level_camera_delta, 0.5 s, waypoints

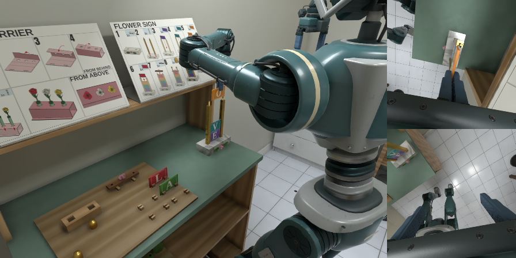R 447 174 980, 0 100 0, 89 0 45, 110. L 118 337 1026, -2 100 -2, -73 0 69, 3. Base. Camera 639, 0 47 88, 100 -1 0

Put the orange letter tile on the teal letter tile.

R500500500 L495524508498500502497
